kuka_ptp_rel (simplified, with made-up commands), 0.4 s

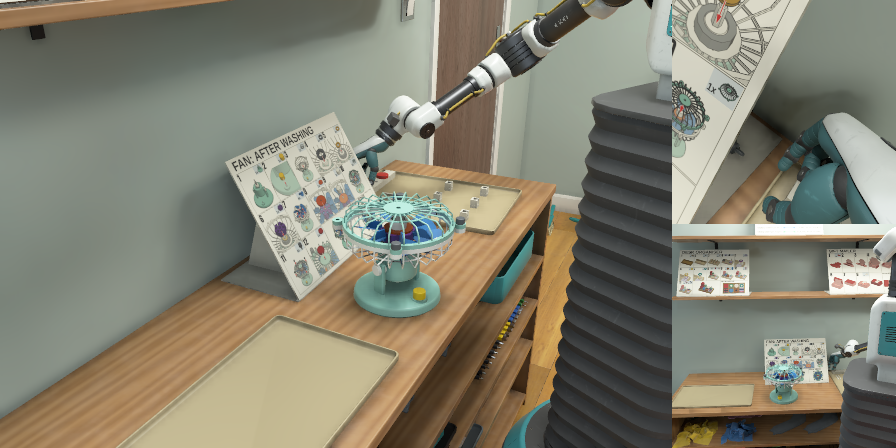R joints -22 56 76 45 -20 53, 345 -623 65, 26 23 -94, 70 -71 2, 16, tips 15 25 125, 15 69 126, 7 44 74, -10 40 66, -21 39 60. Torso joints 455. Base. Camera 1202 588 627, -50 -77 -41, -83 55 -2

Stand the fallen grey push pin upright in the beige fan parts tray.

PTP_REL {A1 6.48, A2 -1.34, A3 -6.06, A4 27.11, A5 2.42, A6 -24.79}
GRIP(16.2)
